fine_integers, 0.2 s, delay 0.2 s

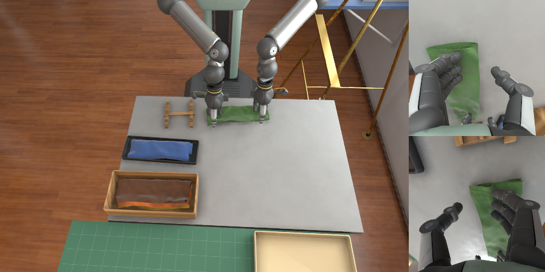R 686 -19 818, 16 0 -99, -99 0 -16, 52, tips 0 -36 145, 23 34 146, 0 35 147, -23 34 147. L 662 181 819, 18 1 -98, 98 -1 18, 52, tips 0 35 146, 23 -34 147, 0 -34 147, -23 -34 147. Base. Camera 1456 16 1870, -54 -6 -84, -5 100 -4
68624,-1947,81832,-21354,21405,-1794,5239,0,-3559,14510,2303,3448,14649,0,3450,14652,-2303,3401,14653,66242,18060,81916,21422,21235,2040,5163,0,3536,14550,2303,-3410,14675,0,-3397,14659,-2303,-3406,14706,0,0,0

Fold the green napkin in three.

68618,-1874,81499,-21351,21405,-1799,5305,0,-3602,14515,2303,3480,14651,0,3482,14655,-2303,3430,14656,66267,18069,81472,21423,21236,2043,5233,0,3581,14556,2303,-3367,14673,0,-3352,14657,-2303,-3361,14704,-1,-6,5
